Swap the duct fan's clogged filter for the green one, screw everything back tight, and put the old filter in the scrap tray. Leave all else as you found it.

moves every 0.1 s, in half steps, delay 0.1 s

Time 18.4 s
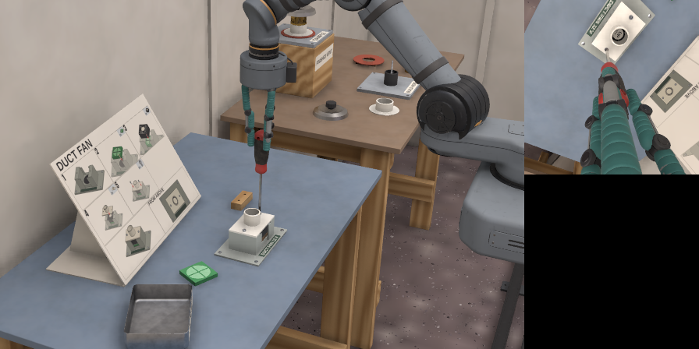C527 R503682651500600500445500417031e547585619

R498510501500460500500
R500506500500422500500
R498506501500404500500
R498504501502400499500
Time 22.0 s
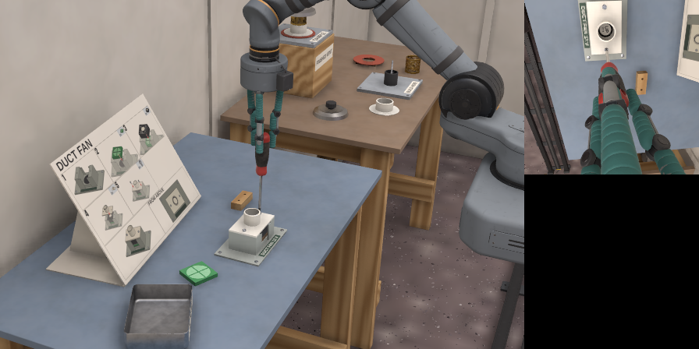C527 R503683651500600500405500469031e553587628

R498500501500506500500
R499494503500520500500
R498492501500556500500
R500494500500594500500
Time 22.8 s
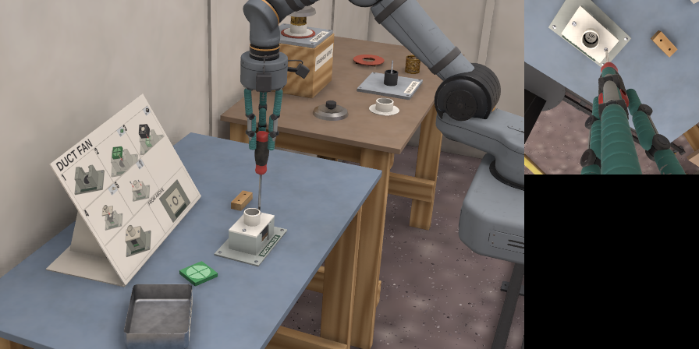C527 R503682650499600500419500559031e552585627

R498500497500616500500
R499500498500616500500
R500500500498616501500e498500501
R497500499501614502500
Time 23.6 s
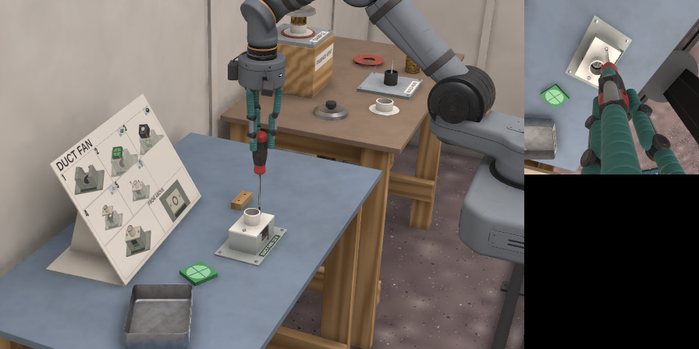C527 R502682650500600500571500571031e550585625

R498498501500616500500
R497498502500614500500
R499500503500616500500
R501500502500616500500
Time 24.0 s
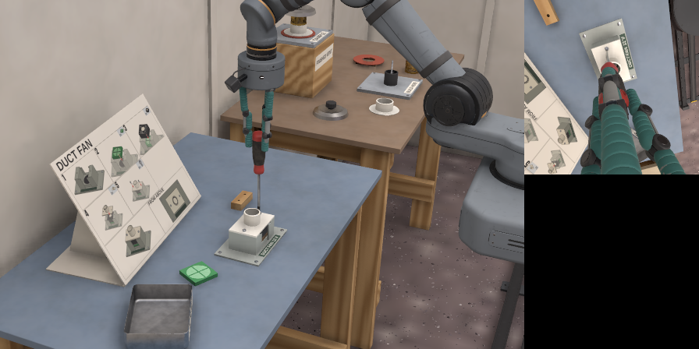C527 R501682650500600500600500492031e549585623

R502500503500614500500
R501500502500616500500
R501500502501616502500
R501500502501608502500
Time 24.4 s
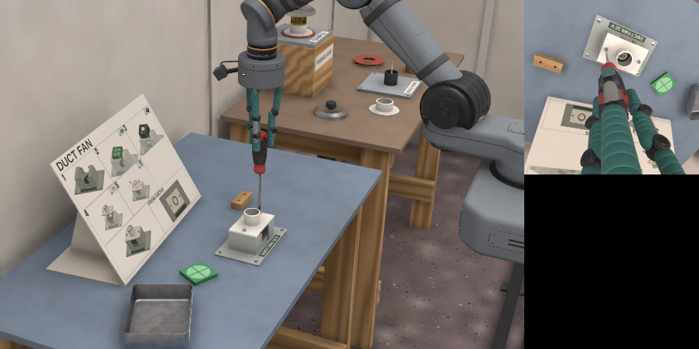C527 R502682651500600500558500419031e547585622

R501504502500568500500
R500510500501516497500
R500508500502454499500
R497504499500408500500
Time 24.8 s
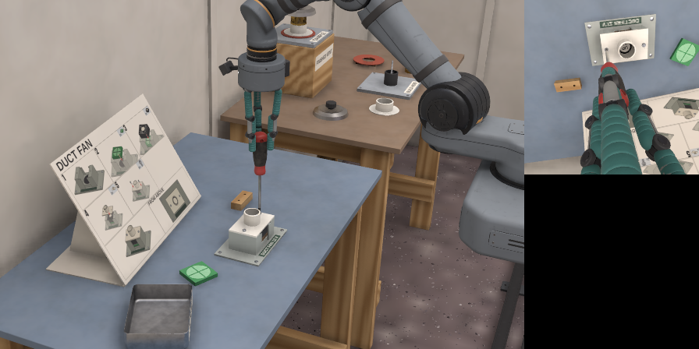C527 R502683651501600500528500404031e546586620

R498504501500386500500
R497504499500382500500
R499504498500382500500
R499504498500380500500
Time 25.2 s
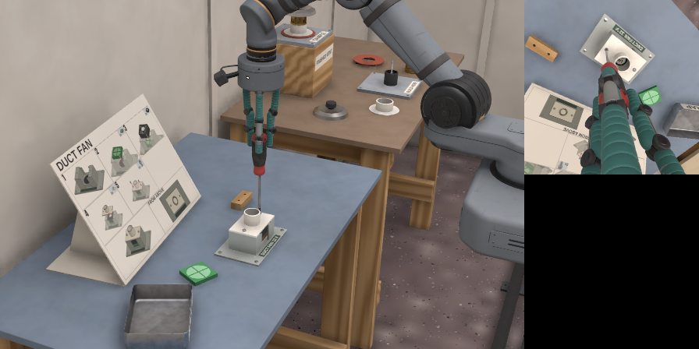C527 R501683651500600500589500455031e547586622

R501504497500380500500
R502504499500380500500
R502504499500380500500
R502504499502382499500
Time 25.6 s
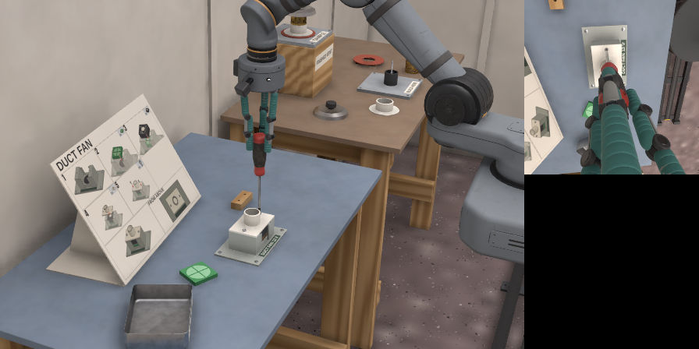C527 R502683650500600500587500549031e549585624

R502504499502382499500
R501504502502380499500
R502504503499380498500
R502504503502380499500
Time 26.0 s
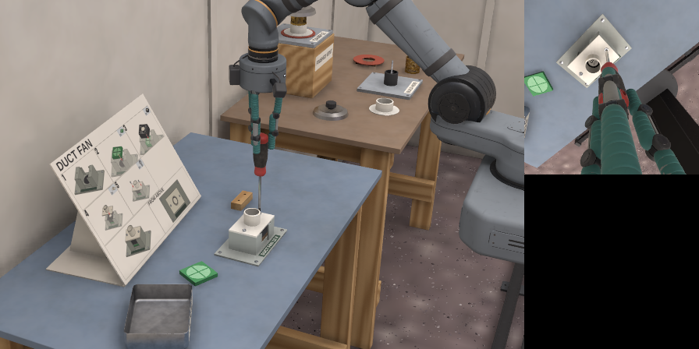C527 R502683650500600500529500596031e550585624

R501504502502382499500
R501504502502380499500
R499504503502380499500
R500504504502382499500
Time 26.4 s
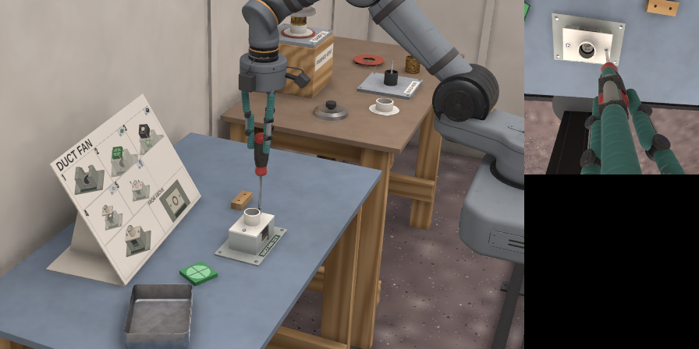C527 R503683650500600500445500584031e551585626

R500504504502380499500
R500504504500380500500
R499504503502380499500
R499504503502390499500
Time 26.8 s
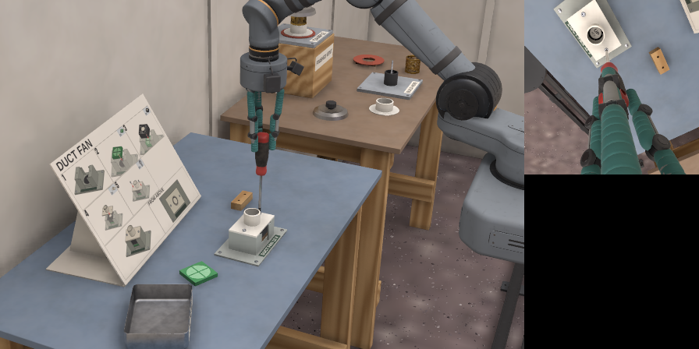C527 R503683651500600500401500511031e552586628

R498504501502430499500
R499504503500474500500
R501504502501494502500
hold
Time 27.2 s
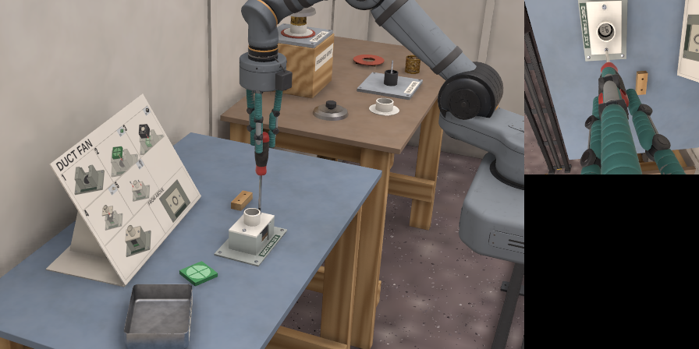C527 R503683651500600500405500470031e552587628

hold
R498498501502504499500
R497492499502518499500
R499492498500556500500
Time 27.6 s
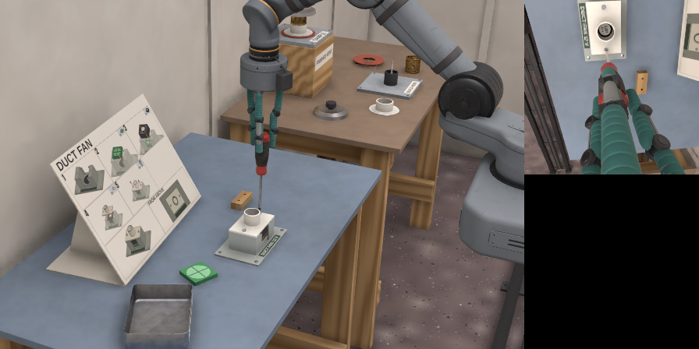C527 R503683651500600500404500472031e553587628

R502496499501594502500
R502498499498612501500
R498498497498616501500e500500500
R499500498500616500500
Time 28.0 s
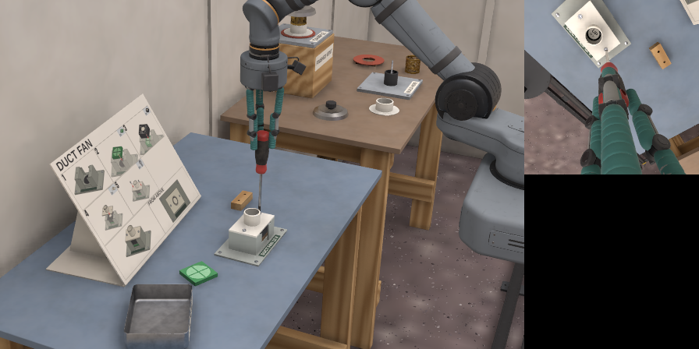C527 R503682651500600500408500540031e552585627

R501500497500616500500
R499500498498616501500
R498500497498616501500
R497500499500616500500
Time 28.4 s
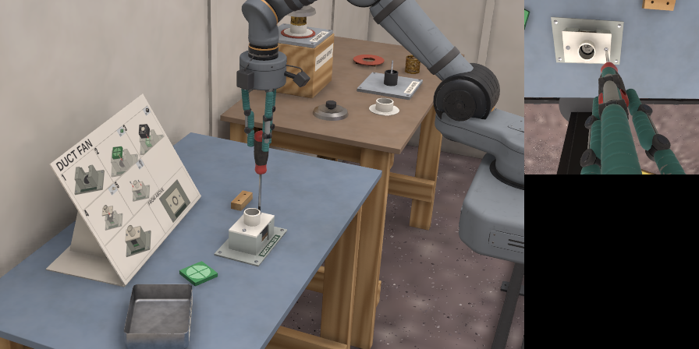C527 R502682650500600500471500596031e552585626

R497500499501614502500
R497500499501616502500
R498498501500616500500
R498498501500616500500
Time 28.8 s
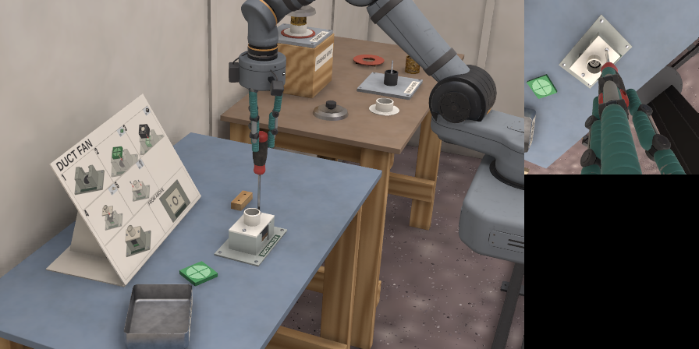C527 R502682650500600500554500584031e550585625

R498500501500614500500
R498500501501614502500
R499500503501616502500
R501500502500616500500
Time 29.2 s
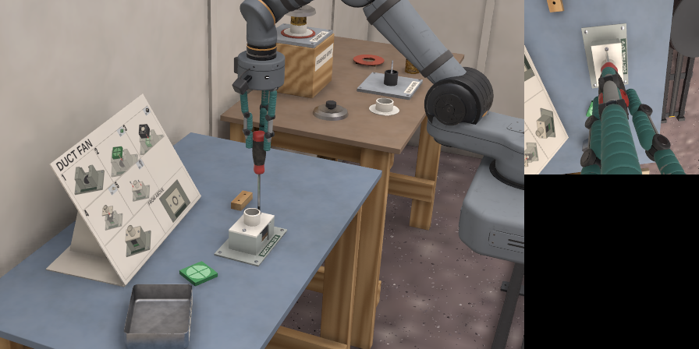C527 R501682650500600500599500514031e549585623

R501500502500616500500
R499500503501616502500
R499500503501616502500
R501498502500616500500
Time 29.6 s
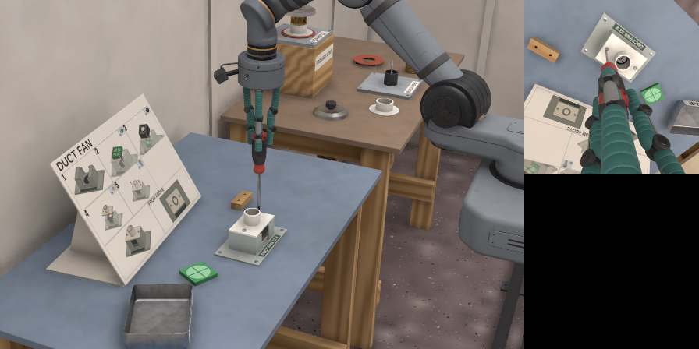C527 R501682651500600500574501433031e548585622

R503500501500608500500
R501506502500568500500
R500510500500516500500
R497506499500456500500
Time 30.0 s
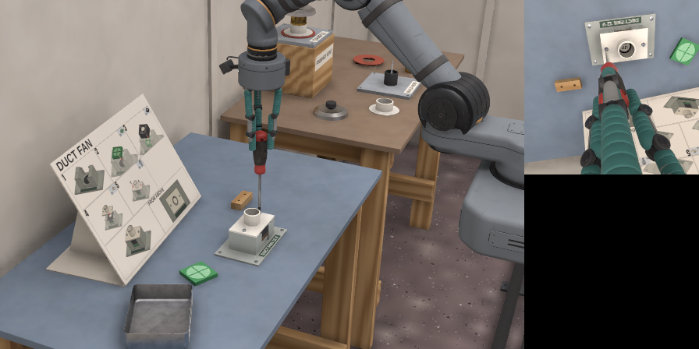C527 R502683651500600500522500402031e547585620

R497504499500408500500
R499504498500384500500
R499504498500380500500
R499504498500382500500
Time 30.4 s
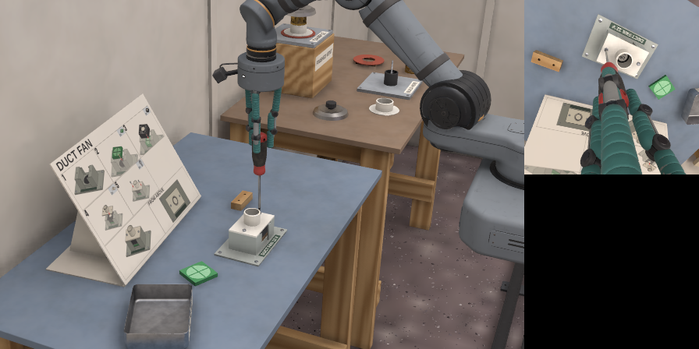C527 R502683651500600500577500437031e547585621

R499504498500382500500
R502504499500382500500
R502504499500380500500
R502504499500380500500
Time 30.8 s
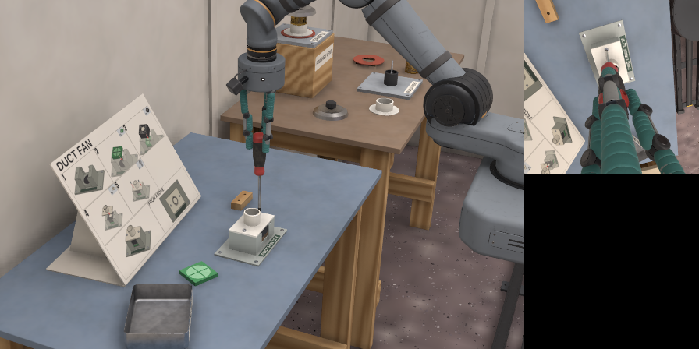C527 R502683650500600500598500518031e548585623

R500504500502382499500
R500504500502382499500
R501504502502380499500
R501504502500380500500
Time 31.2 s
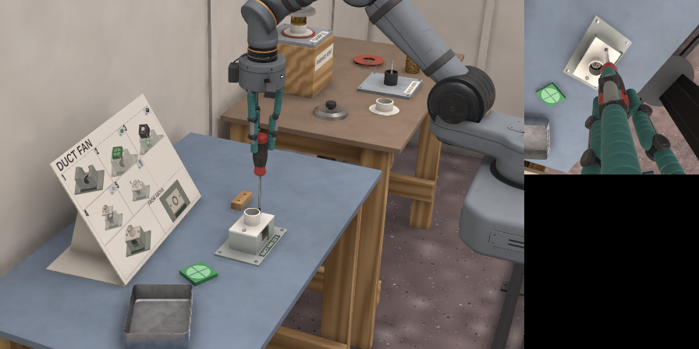C527 R502683650500600500539500592031e550585624

R502504503500382500500
R501504502502382499500
R501504502502380499500
R499504503502382499500
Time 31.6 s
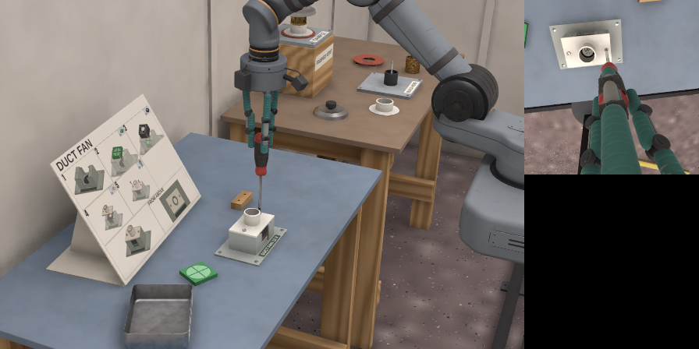C527 R503683650500600500464500593031e551585626

R499504503502382499500
R499504503502382499500
R499504503502380499500
R498504504500380500500
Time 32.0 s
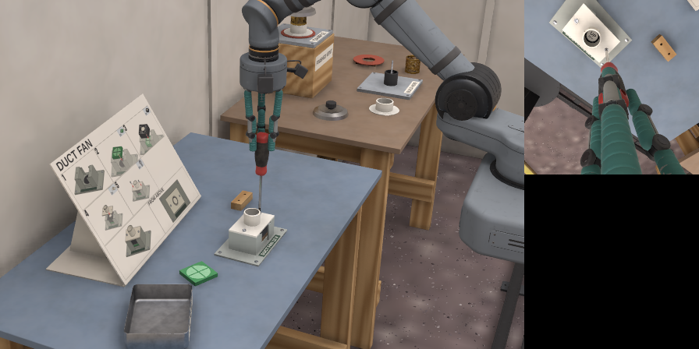C527 R503683650500600500405500533031e552586627

R498504504500388500500
R499504503500430500500
R500504500503474501500
hold
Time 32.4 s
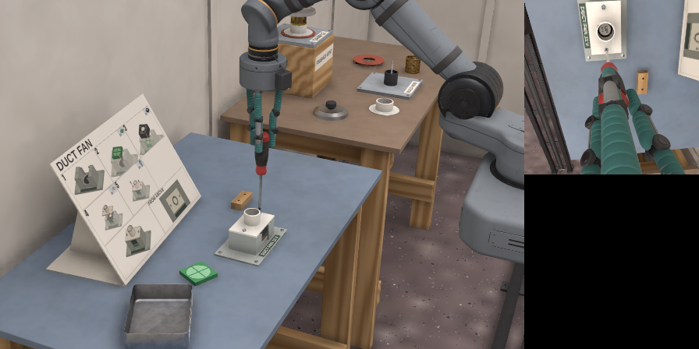C527 R503683651500600500405500470031e552587628

hold
R499498503500504500500
R499494503500518500500
R500492500501556502500
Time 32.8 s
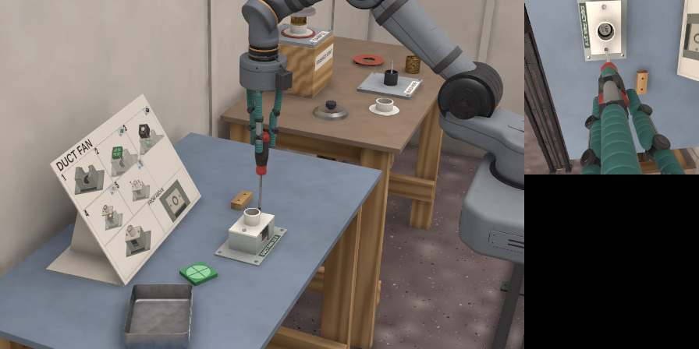C527 R503683651500600500404500472031e552587628

R501494497501594502500
R500498496500612500500
R498500497498616501500
R499500498498616501500e500502500
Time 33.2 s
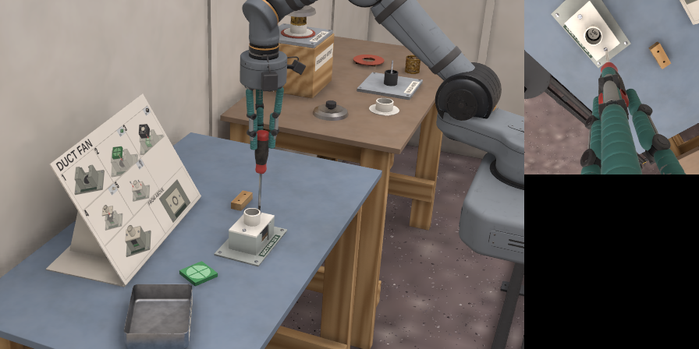C527 R502682650500600501408500540031e552585627

R502500499498616501500
R502500499500614500500
R498500497500616500500
R496500498500616500500
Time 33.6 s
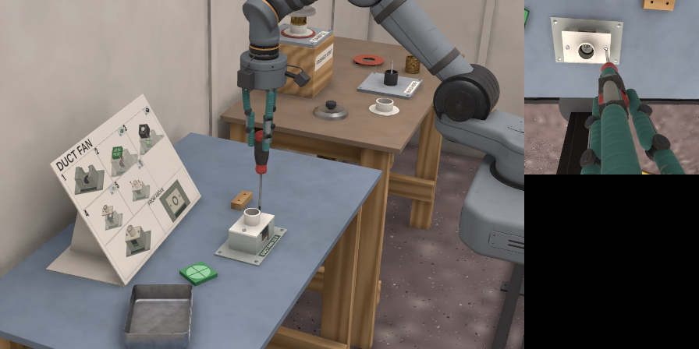C527 R503682650500600500471500596031e552585626

R497500499500616500500
R498498501499616503500
R498498501499614503500
R498500501500616500500
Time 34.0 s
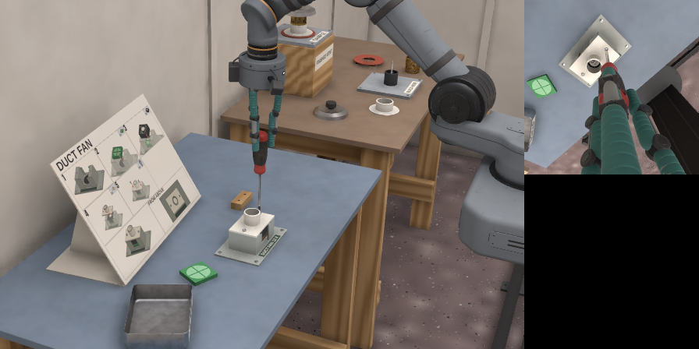C527 R502682650500600500554500584031e550585625

R498500501500616500500
R497500502500614500500
R499500503501616502500
R499500503501616502500
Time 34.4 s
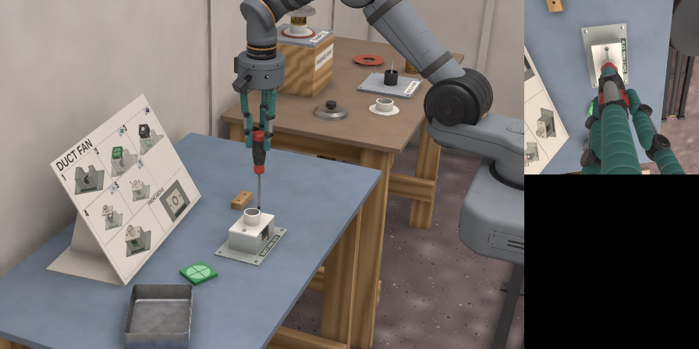C527 R501682650500600500599500513031e549585623

R501498502500616500500
R501498502500616500500
R501500502500616500500
R501500502500614500500
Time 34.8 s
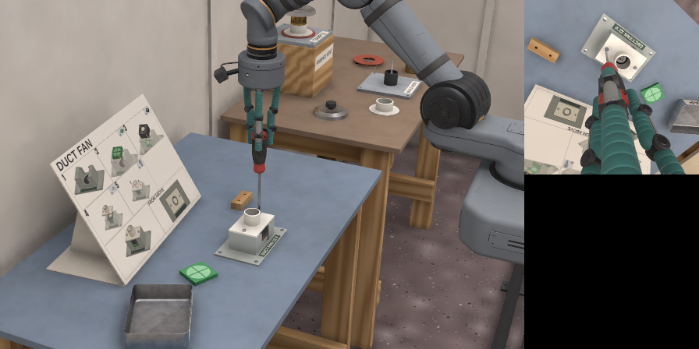C527 R502682651500600500574500433031e548585622

R501500502500608500500
R500506500500568500500
R500510500500518500500
R500508500502456499500
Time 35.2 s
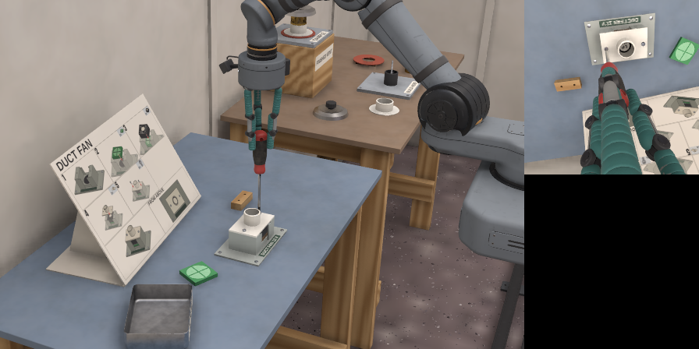C527 R502683651500600500522500402031e547586620

R499504498502408499500
R500504500502386499500
R498504501500380500500
R500504500500380500500
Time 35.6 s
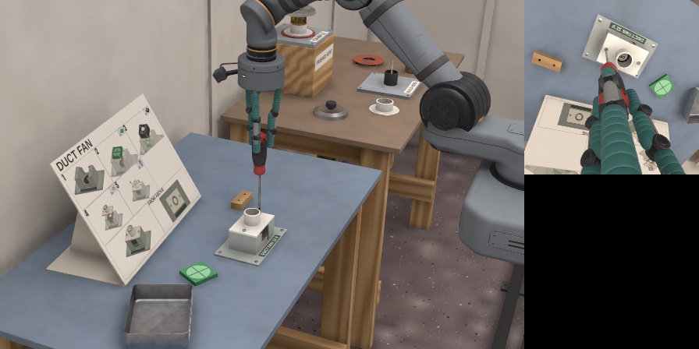C527 R502683650500600500577500436031e547586621

R500504500502382499500
R499504498502380499500
R500504500502380499500
R501504502500380500500
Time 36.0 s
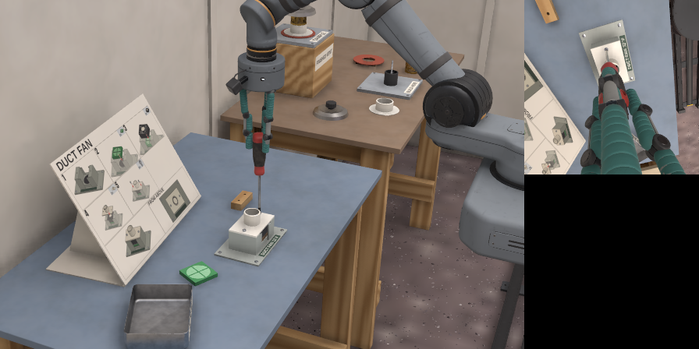C527 R502683650500600500598500518031e548585623

R503504501500380500500
R503504501502380499500
R500504500502380499500
R501504502502382499500
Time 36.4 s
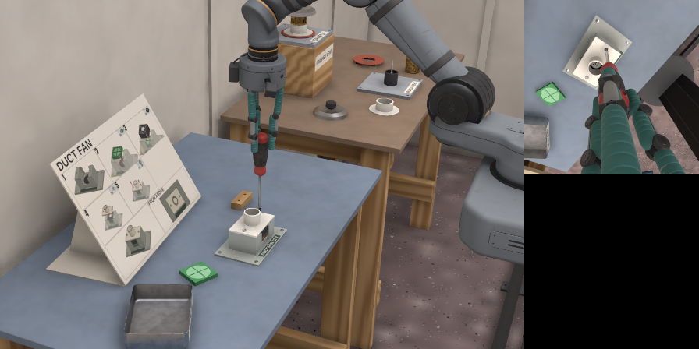C527 R502683650500600500549500587031e550585624

R501504502500380500500
R502504503500380500500
R501504502502382499500
R501504502502382499500
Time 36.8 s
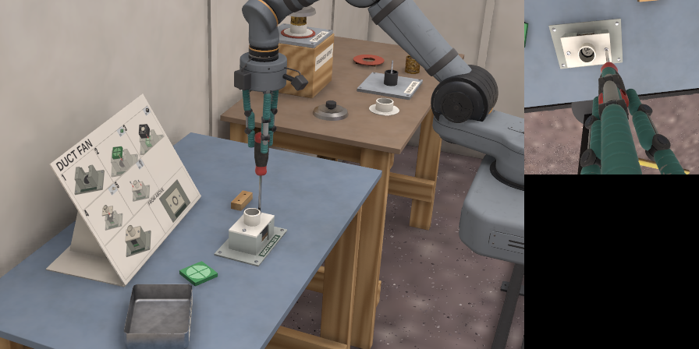C527 R503683650500600500465500594031e551585626

R499504503502380499500
R500504504500380500500
R500504504500380500500
R499504503500382500500
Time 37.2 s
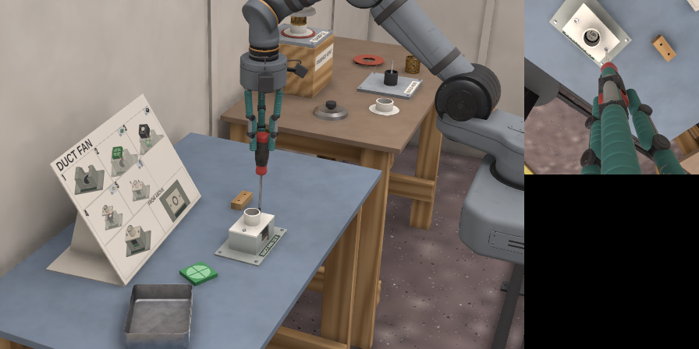C527 R503683651500600500405500533031e552586627

R498504501502388499500
R498504501502428499500
hold
hold
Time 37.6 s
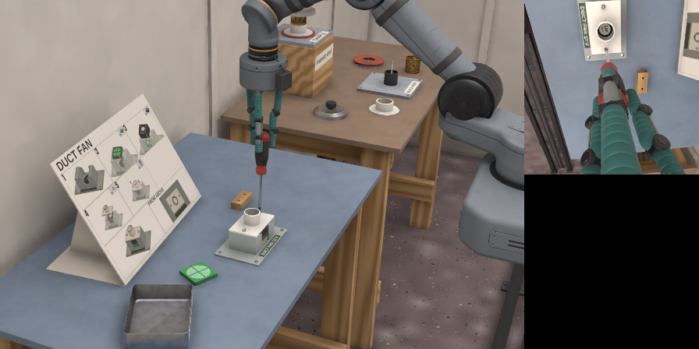C527 R503683651500600500405500470031e552587628

hold
R500498500500504500500
R500492500500516500500
R500492500501556502500
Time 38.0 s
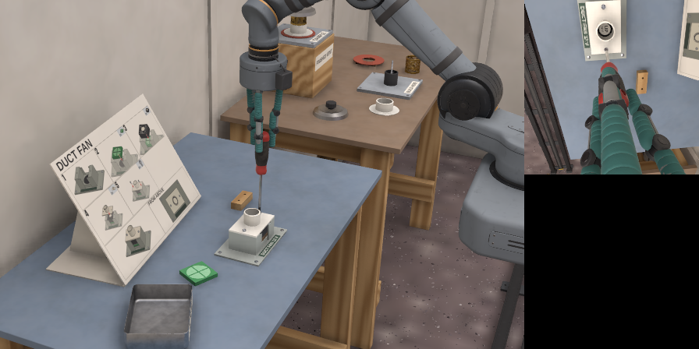C527 R503682651500600500404500473031e552587628

R502496499501594502500
R501498497498612501500
R500500496498616501500
R501500497500616500500
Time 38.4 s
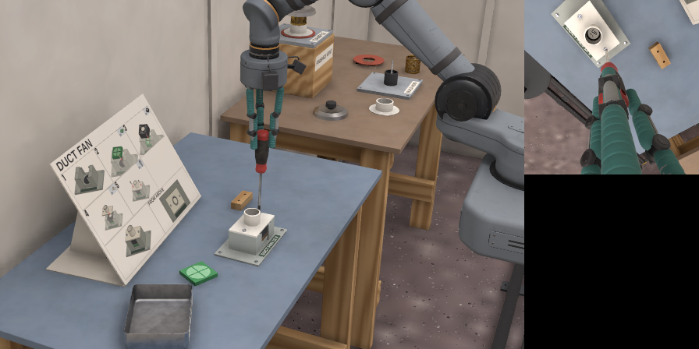C527 R503681651500600500408500540031e552586627

R499500498500616500500e497500499
R499500498498614501500
R499500498498616501500
R497500499498616501500
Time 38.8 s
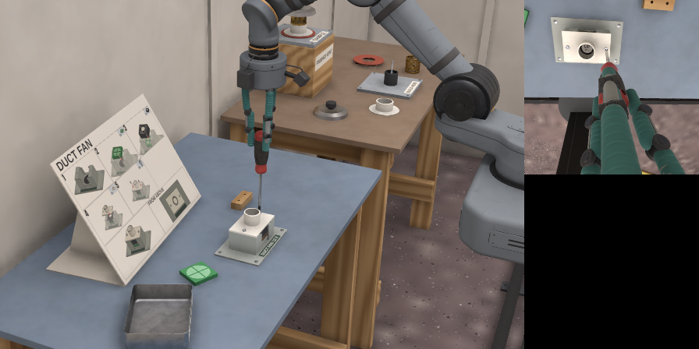C527 R503682650500600500471500596031e552585626

R496498498500614500500
R497500499500614500500
R498500501501616502500
R498500501501616502500
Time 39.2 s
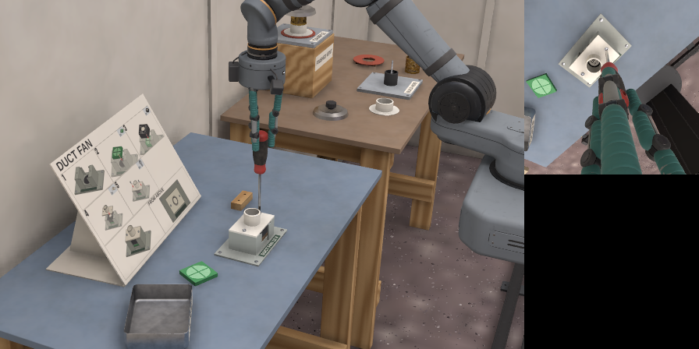C527 R502682650500600500554500584031e550585625

R498498501500616500500
R498498501500616500500
R498500501500616500500
R499500503501616502500
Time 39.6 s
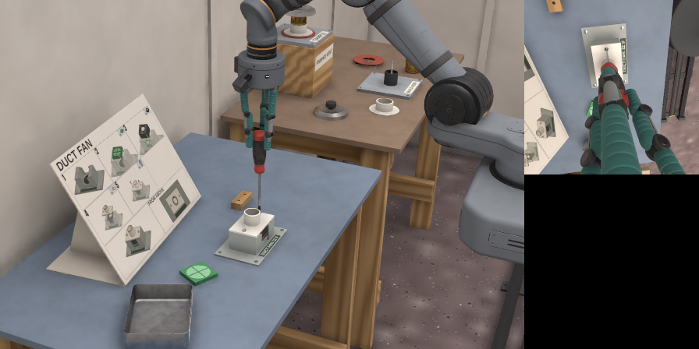C527 R502682650500600500599500513031e549585623

R499500503501616502500
R501500502500616500500
R501500502500616500500
R501500502500616500500
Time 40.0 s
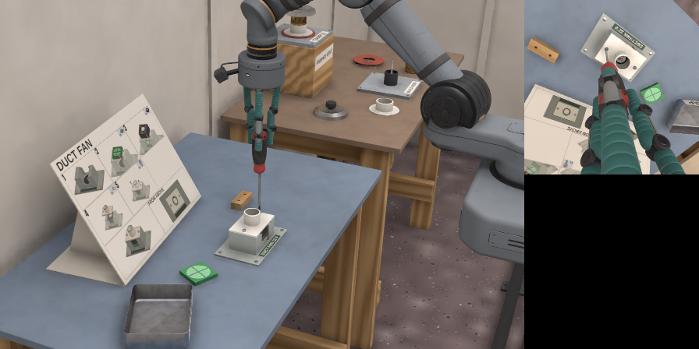C527 R502682651500600500574500433031e548585622

R501500502500606500500
R501504502500568500500
R501508502500516500500
R500508500500456500500
